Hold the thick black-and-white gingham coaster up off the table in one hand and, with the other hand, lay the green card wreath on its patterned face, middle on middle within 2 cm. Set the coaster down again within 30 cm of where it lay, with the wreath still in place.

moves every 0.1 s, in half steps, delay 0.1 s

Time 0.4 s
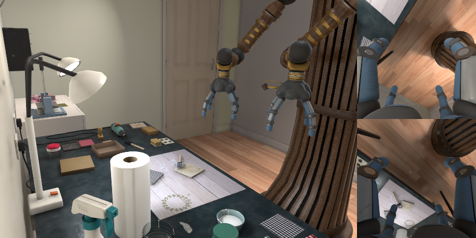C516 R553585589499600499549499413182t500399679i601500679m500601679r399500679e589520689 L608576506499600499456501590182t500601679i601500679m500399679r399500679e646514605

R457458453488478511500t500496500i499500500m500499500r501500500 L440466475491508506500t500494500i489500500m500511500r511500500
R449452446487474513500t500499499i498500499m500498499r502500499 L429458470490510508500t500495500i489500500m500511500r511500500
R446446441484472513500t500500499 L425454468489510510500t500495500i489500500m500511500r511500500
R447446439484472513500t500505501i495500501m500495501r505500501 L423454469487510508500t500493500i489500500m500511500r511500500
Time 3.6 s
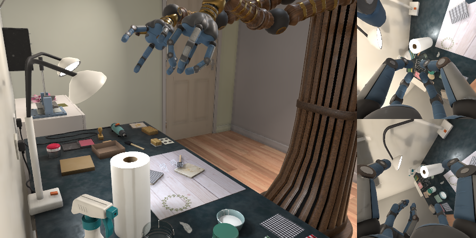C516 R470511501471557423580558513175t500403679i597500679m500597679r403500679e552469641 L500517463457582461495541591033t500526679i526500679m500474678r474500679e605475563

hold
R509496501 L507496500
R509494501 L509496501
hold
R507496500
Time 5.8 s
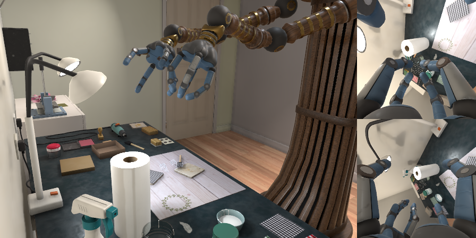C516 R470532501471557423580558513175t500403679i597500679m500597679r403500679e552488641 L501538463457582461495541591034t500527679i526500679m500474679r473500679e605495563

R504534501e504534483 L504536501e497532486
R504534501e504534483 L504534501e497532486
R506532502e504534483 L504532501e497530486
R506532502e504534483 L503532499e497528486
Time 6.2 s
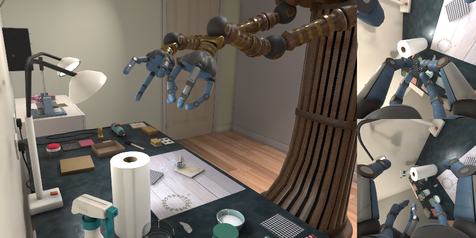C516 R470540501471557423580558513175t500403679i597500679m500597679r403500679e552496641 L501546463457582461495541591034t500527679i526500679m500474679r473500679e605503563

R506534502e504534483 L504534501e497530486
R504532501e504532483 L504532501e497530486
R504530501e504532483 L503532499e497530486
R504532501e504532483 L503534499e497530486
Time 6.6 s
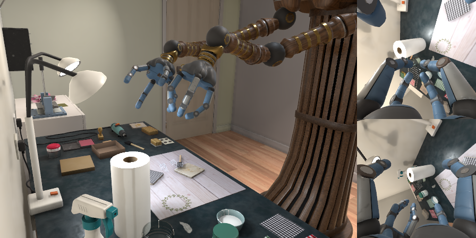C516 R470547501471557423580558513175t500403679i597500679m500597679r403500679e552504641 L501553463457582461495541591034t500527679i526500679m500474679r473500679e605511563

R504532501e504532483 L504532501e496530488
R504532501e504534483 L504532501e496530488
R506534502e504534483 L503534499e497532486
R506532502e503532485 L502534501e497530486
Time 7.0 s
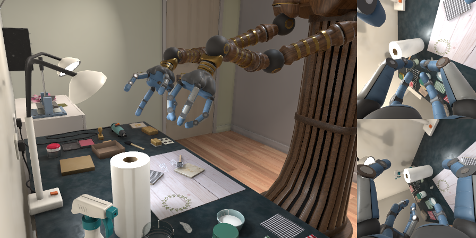C516 R470555501471557423580558513175t500403679i597500679m500597679r403500679e552512641 L501561463457582461495541591034t500527679i526500679m500474679r473500679e605519563

R504530501e504532483 L504534501e496530488
R504530501e504532483 L504532501e496530488
R504534501e504534483 L503532499e497532486
R503534502e503536485 L503534499e497532486
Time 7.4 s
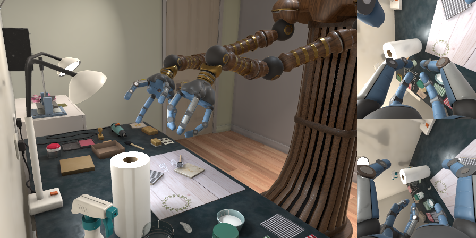C516 R470564501471557423580558513175t500403679i597500679m500597679r403500679e552520641 L501570463457582461495541591034t500527679i526500679m500474679r473500679e605527563

R504534501e503536485 L504536501e498534489
R504534501e503536485 L503536502e498534489
R504538501e504538483 L502538501e499534487
R504538501e505538484 L503538499e497534486
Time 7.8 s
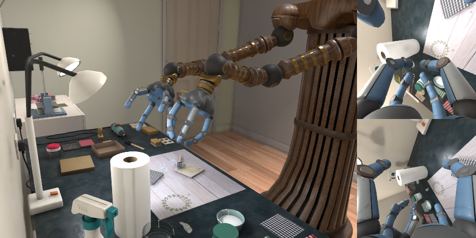C516 R470572501471557423580558513175t500403679i597500679m500597679r403500679e552529641 L501578463457582461495541591034t500527679i526500679m500474679r473500679e605535563

R504534501e503536485 L504536501e499534487
R504532501e503534485 L504532501e498532489
R505534503e504536486 L503534499e499532487
R505530503e504534486 L503532499e497530486
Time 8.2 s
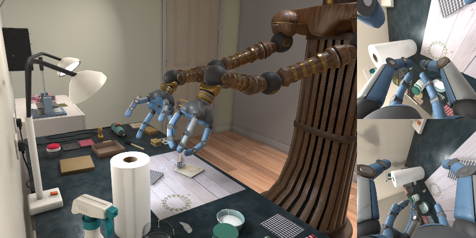C516 R470581500471557423580558513175t500403679i597500679m500597679r403500679e552537640 L501586463457582461495541591034t500527679i526500679m500474679r473500679e605544563

R504532501e503532485 L503534499e498530489
R503534499e503534485 L504534501e498532489
R504534501e503536485 L504536501e498534489
R504532501e503536485 L503534499e498532489
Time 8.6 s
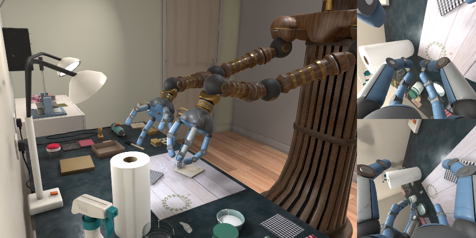C516 R470589501471557423580558513175t500403679i597500679m500597679r403500679e552545640 L501595463457582461495541591034t500527679i526500679m500474679r473500679e605552563

R503534502e503536485 L502534501e498534489
R504536501e503538485 L502536501e499536487
R504536501e504538486 L503538499e499536487
R504534501e504536486 L504536501e498534489
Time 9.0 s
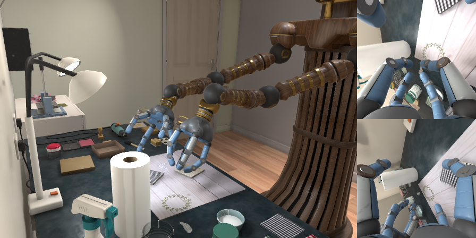C516 R470597501471557423580558513175t500403679i597500679m500597679r403500679e552554640 L501603463457582461495541591034t500527679i526500679m500474679r473500679e605560563

R503534502e504534486 L504534501e498532489
R503530502e502532487 L503530499e498530489
R504526501e500532488 L503526499e495528490
R504520501e500530488 L503522499e495526490
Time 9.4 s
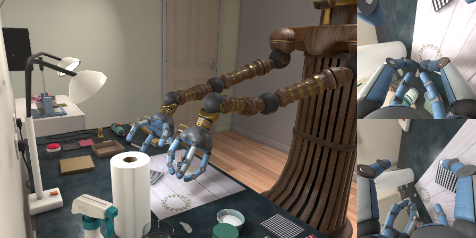C516 R470606501471557423580558513175t500403679i597500679m500597679r403500679e552562640 L501611463457582461495541591034t500527679i526500679m500474679r473500679e605568563

R504516501e502520487 L502516501e498518489
R504508501e503510485 L502508501e498508489
hold
L504500501
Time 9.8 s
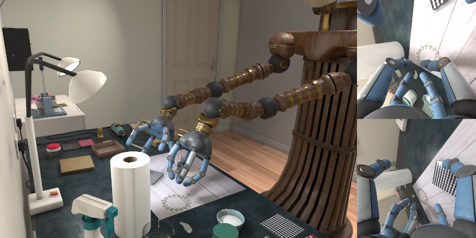C516 R470609501471557423580558513175t500403679i597500679m500597679r403500679e551566641 L501615463457582461495541591034t500527679i526500679m500474679r473500679e605573563

hold
hold
hold
R494510498
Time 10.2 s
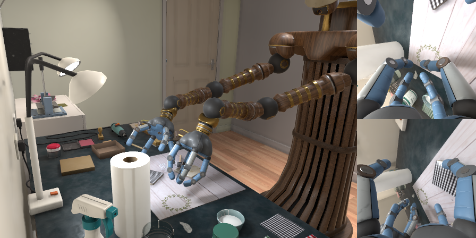C516 R470609501471557423580558513175t500403679i597500679m500597679r403500679e551567641 L501615463457582461495541591034t500527679i526500679m500474679r473500679e605573563

R486522496502502501500
R483532494502504501500
R481534492500504500500
R491534496500504500500
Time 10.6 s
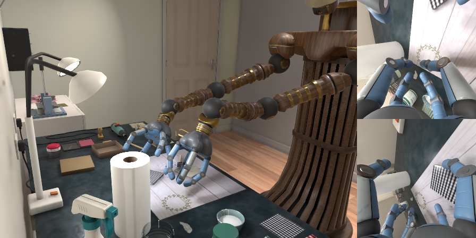C516 R466615499470558424581558512175t500403679i597500679m500597679r403500679e553567636 L501615463457582461495541591034t500527679i526500679m500474679r473500679e605573563

R500530500
R503522502
R505514503
hold
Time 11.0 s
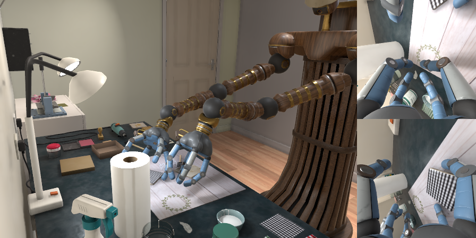C516 R465621499469558424581558511174t500403679i596499679m498596679r403500679e555568631 L501615463457582461495541591034t500527679i526500679m500474679r473500679e605573563

R504508501m503502500
Ri504503500m504503500
Ri504504500m504504500
Rt500504500i499504500m504498500r503500500 L500500500
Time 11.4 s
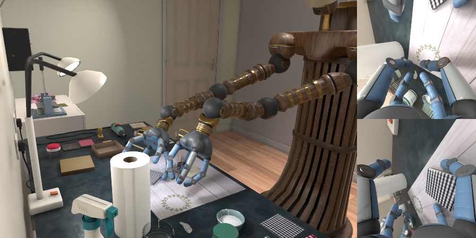C516 R465621499470558425581558512173t500403679i595497679m497595679r403500679e555568631 L501615463457582461495541591034t500527679i526500679m500474679r473500679e605573563

Rt500509500i492503500m503492500r509500500 L500510500
Rt500513500i490503500m503489500r513500500 L500524500
R504504498i489502500m502489500r513500500 L500536500
Rt500507500i491502500m502496500r511500500 L498542499
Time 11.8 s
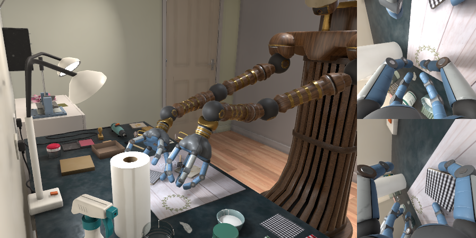C516 R465622499469558425581558512153t500413679i586499679m499586679r413500679e556568631 L500619463458582461495541591034t500527679i526500679m500474679r473500679e605574562

Rt500504500i496501500m501495500r506500500 L498544499
Rt500505500i501501500m501496500r504500500 L500540500
R506496502t500495500i497501500r503500500 L502532501
Rt500498501i491501500m501492500r508500500 L503522499
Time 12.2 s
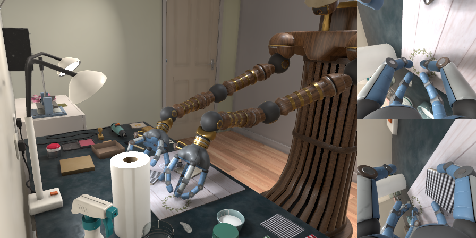C516 R465623499469558424581558511143t500419679i583500679m499582679r421500679e556569630 L499629463458582461495541591034t500527679i526500679m500474679r473500679e607578560

Rt500502501i485500500m500486500r513500500 L503514499
Rt500512500i479501499m501480499r516500499 L503512502
Rt500512499
Rt500501499i506502499m502506500r489500500
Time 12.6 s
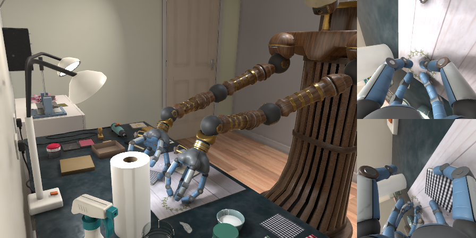C516 R465623499469558424581558511129t500423679i572497679m497572679r435500678e556569631 L499632463457582461495541591032t500525678i526500679m500474679r474500679e608580560

Ri509504500m504509500r485500501 Lt500503501
Ri510504500m504510500
Ri508503500m503508500
R503500502i506503499 Lt500504502
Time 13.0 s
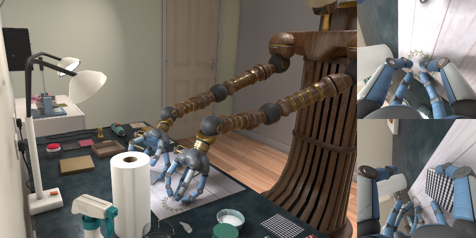C516 R465622499469557424581558511136t500422679i578499679m499578679r423500679e556569630 L499632463457582461495541591032t500525678i526500679m500474679r474500678e608580560

hold
Ri502502499m503502499 L503504499501500498500t500505502
Ri500501500
Ri498501500m503500500 Lt500506503
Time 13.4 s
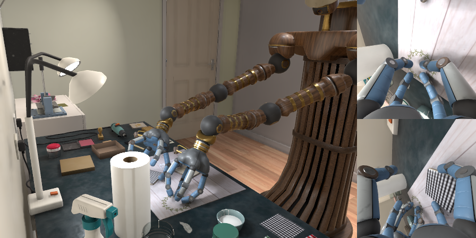C516 R465622499469558424581558511140t500422679i583501678m500581679r422500679e556569630 L499632463458582462495540591032t500525678i526500679m500474679r474500678e608579559

Rm502500500
Ri497501501m502499500 L506504502
Ri496501501m502499500 L515504510t500507503
Ri496501501m502498500 L523504520500500500500t500507503
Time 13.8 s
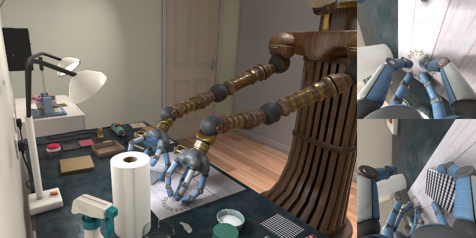C516 R465622499469558424581558511140t500422679i582500678m500581678r422500679e556569630 L500632463457582462495540591032t500525678i526500679m500474679r474500679e608579559

Ri496501501m502498501 L529504526
Ri496501500 L530504527e508516532
Ri495502500m502497501 L532504528t500508503
Ri495502500 L532504528t500508503
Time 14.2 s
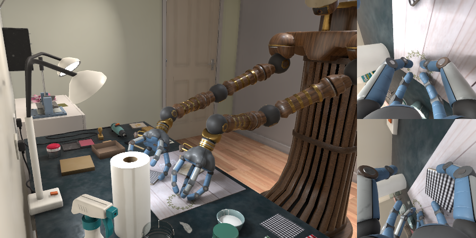C516 R465622499469558424581558511139t500422679i581499679m500580679r422500679e556569630 L505632468457582462495540591032t500525678i526500679m500474679r474500679e610584567

Ri495502500 L531504525
Ri495502500m503497500 L531506525
L533506526t500507503
Ri495502500m503496500 L532506528
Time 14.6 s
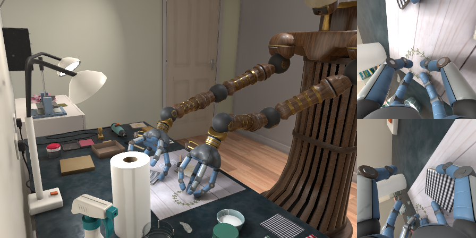C516 R465622499469558424581558511139t500422679i580500679m499580679r422500679e556569630 L512632474457581461495540591033t500526678i526500679m500474679r474500679e614589575

Ri495502500 L530506527t500507504
Ri494503500 L531504525
L532504528
Rm503496500 L533506526t500508503
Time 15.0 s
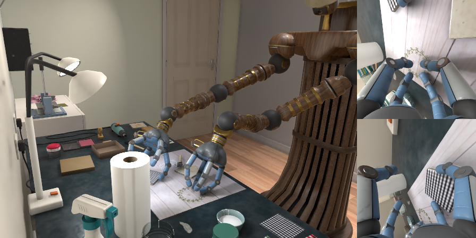C516 R465622499469558424581558511138t500422679i579499679m499580679r422500679e556569630 L518631479457581461495540591034t500527679i526500679m500474679r474500679e618593581

L533506526
Rm504495500 L530502524e512508522
L519482515
L507460507t500507502
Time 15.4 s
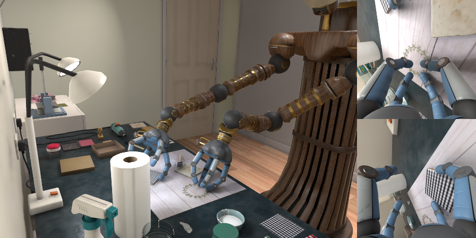C516 R465622499469558424581558511138t500422679i578499679m500579679r422500679e556569630 L524631485457582462495540591036t500529680i526500679m500474679r474500679e622597587

L504444501t500499499
L503442499t500494497
Rm504495499 L503454499
Ri496504500 L503468499t500496498
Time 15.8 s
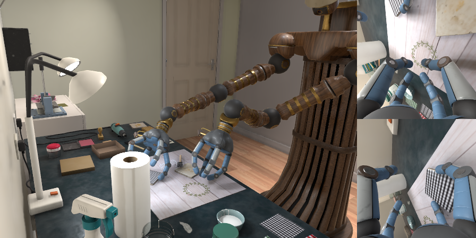C516 R465622499469558424581558511138t500422679i578499679m500579679r422500679e556569630 L524621485457582462495540591038t500531680i526500679m500474679r474500679e620593588

hold
Rm504495500 L501494498
Lt500499500
hold
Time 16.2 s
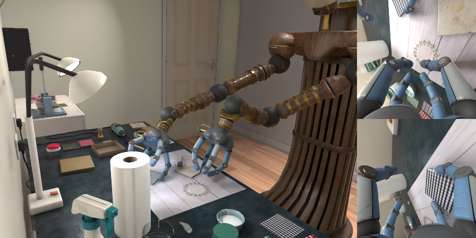C516 R465622499469558424581558511137t500422679i578499679m500579678r422500679e556569630 L524617485458582462495540591034t500527679i526500679m500474679r474500679e618591588

hold
Ri496505500m504495501
L502500501
hold
L502498501
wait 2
Ri497505500m505495500
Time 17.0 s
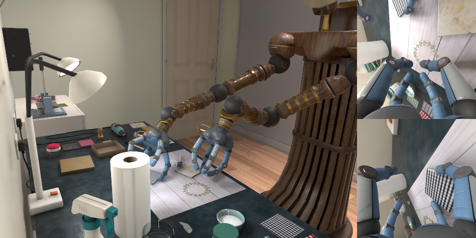C516 R465622499469558424581558511137t500422679i578500679m500578679r422500679e556569630 L524617485458582462495540591034t500527679i526500679m500474679r474500679e618591588

Lt500505502i508500503m500494502r492500503
Lt500527507i540500509m500473507r459500509
Lt500551507i584500500m500443507r416500500
Lt500564502i603500480m500429500r397500480
Lt500555494i576500475m500441493r425500476
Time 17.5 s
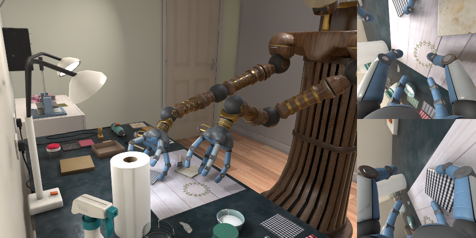C516 R465622499469558424581558511137t500422679i578500679m500578679r422500679e556569630 L524617485458582462495540591107t500564687i582500687m500437687r418500687e618591588

Lt500535492i540500479r461500479
Ri497506500 Lt500517494i515500490r486500490
Li510500492r489500491
Rm505496500
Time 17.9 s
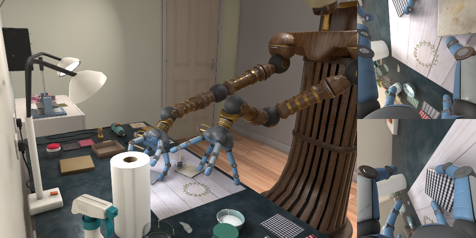C516 R465622499469558424581558511137t500422679i579500679m500578679r422500679e556569630 L524617485458582462495540591196t500609679i641500662m500391679r360500663e618591588

Lt500500501i504500496
Lt500498500m500501500
L501500498500498500500t500490500m500506500
L502500497503496499500t500488500m500512500
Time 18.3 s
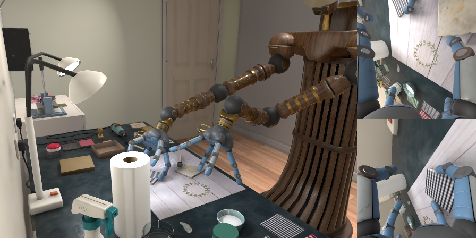C516 R465622499469558424581558511137t500422679i579500679m500578679r422500679e556569630 L524617485458582461495540591196t500609679i643500661m500391679r354500658e618591588

L502500497504496498500t500489500m500512500
L503500495505494496500t500492500m500511500
L503500495508492495500t500494500m500511500
L503502492509492497500t500495500m500512500
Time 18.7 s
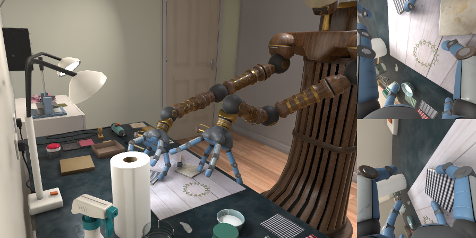C516 R465622499469558424581558511137t500422679i579500679m500578679r422500679e556569630 L524617484461584463492537592170t500595679i642500661m500406679r354500657e617589587

L502502489510490495500t500495500m500512500
L504502491512488493500t500493500m500512500
Rm505496499 L504500491512488493500t500492500m500512500
L503504488513486492500t500492500m500512500
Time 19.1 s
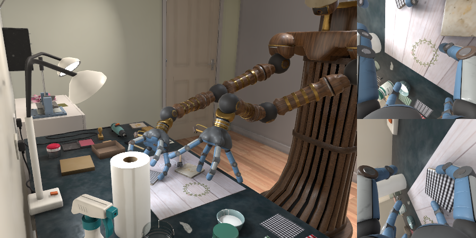C516 R465622499469558424581558511137t500422679i579500679m500578679r422500679e556569630 L524618482468589467486530594148t500587679i642500661m500420679r354500657e612584584

L503504488513486492500t500492500m500512500
L503502488514486493500t500492500m500512500
Ri496505500 L503502488513486494500t500492500m500512500
Rm505495500 L503504488512486493500t500492500m500512500
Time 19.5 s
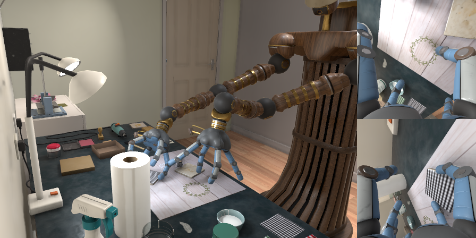C516 R465622499469558424581558511138t500422679i579500679m500579678r422500679e556569630 L525620480477593473477521595123t500577679i642500661m500435679r354500657e608578578

L503504488513486492500t500492500m500512500
Rm504495501 L503502488514486493500t500489500m500512500
L505502489514486493500t500488500m500512498
L505504489514486493500t500488500m500512493
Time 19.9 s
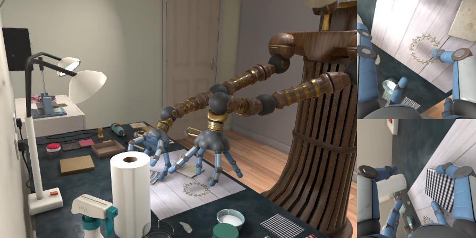C516 R465622499469558424581558511138t500422679i579500679m500579679r422500679e556569630 L525621478485597481467514593098t500566679i642500661m500449679r354500657e604571570

L503504488512488493500t500487500m500512490
L503504488512488493500t500487499m500511487
L503504488513486494500t500487496m500512490
L503504488513486494500t500487491m500511494
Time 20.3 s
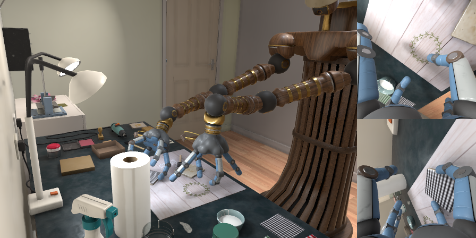C516 R465622499469558424581558511137t500422679i579500679m500579679r422500679e556569630 L526622475493599489458507591066t500549679i642500661m500464667r354500657e602565561

L504502491510490495500t500490490m500504498
L504500493508492495500t500488488m500504499
L503500495508492495500t500488492m500503500
L504500493507492497500
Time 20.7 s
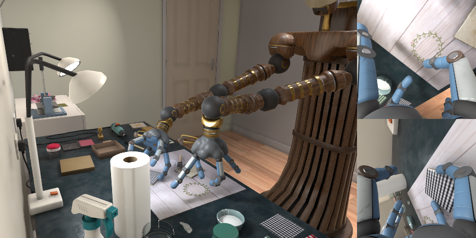C516 R465622499469558424581558511137t500422679i579500679m500579679r422500679e556569630 L526623473498600496451502587043t500534666i642500661m500471663r354500657e601561553

L503500495506494499500t500495499m500501500
L502500497504496498500t500506503i503500497m500504498r502500501
Ri496505501 L503500499t500507501i504500496m500500499r500501500
Lt500501499r499500500
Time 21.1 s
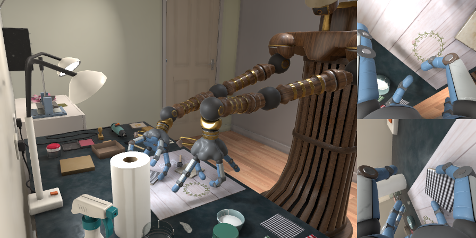C516 R465622499469558424581558511137t500422679i579500679m500579679r422500679e556569630 L527624472500600500447500585037t500531665i641500662m500475662r355500658e600558547

Lt500494497m500501500r499500499
Lt500491496i503500497m500504498r504500503
Ri497505500 Lt500497500i505500496m500499501r501500500
L499504502t500499501m500498501r495500496
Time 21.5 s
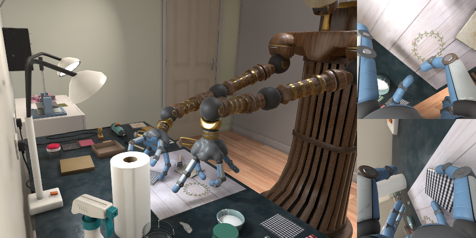C516 R465622499469558424581558511137t500422679i578500680m500579679r422500679e556569630 L527624472500600500447500585030t500526662i641500662m500476661r359500662e600558547

Ri497505499 L494516506
L489528510i504500496r495500496e503496481
Rm504495500 L487538513r497500497
L488538511
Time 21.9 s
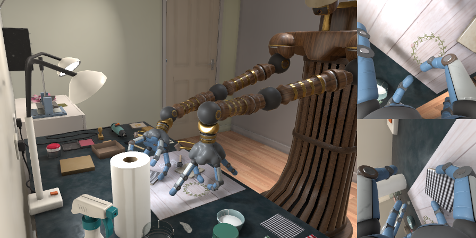C516 R465622499469558424581558511137t500422679i579500679m500579679r422500679e556569630 L524629474500600500447500585033t500526663i644500660m500474663r355500659e601558546

L496538507i504500496r499500499
L499530504i503500497
L503520502
L503512499
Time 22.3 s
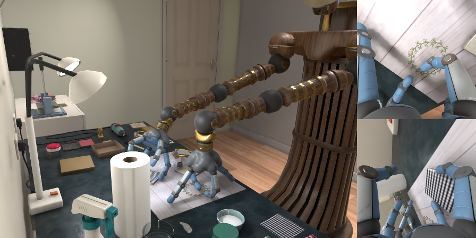C516 R465622499469558424581558511137t500422679i579500679m500578679r422500679e556569630 L523637475501600500447500585033t500526663i642500661m500474663r354500657e602561544

L502510501i503500497
L503506502
Li503500497
Li503500497
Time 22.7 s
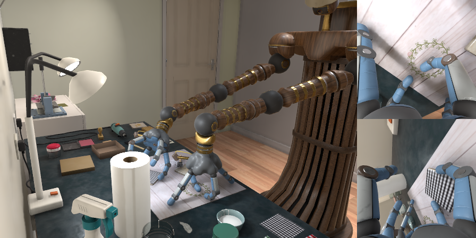C516 R465622499469558424581558511137t500422679i579500679m500578679r422500679e556569630 L523638475500600500447500585032t500526663i641500662m500474663r354500657e602562544

Lt500501500i503500497
Rm504496499 Lt500500501i506500495
Lt500495500m500505500
hold
Ri497505501 Lt500495500
Lt500496500m500505500
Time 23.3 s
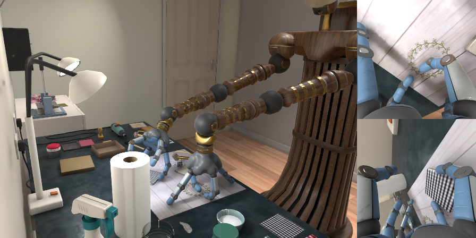C516 R465622499469558424581558511137t500422679i579500679m500579678r422500679e556569630 L523639475500600500447500585026t500522662i645500659m500477662r354500657e602562544

Lt500496501
Rm504495501 Lt500496501m500504501
Lt500496501m500504501
Ri497505500 Lt500495500m500505500
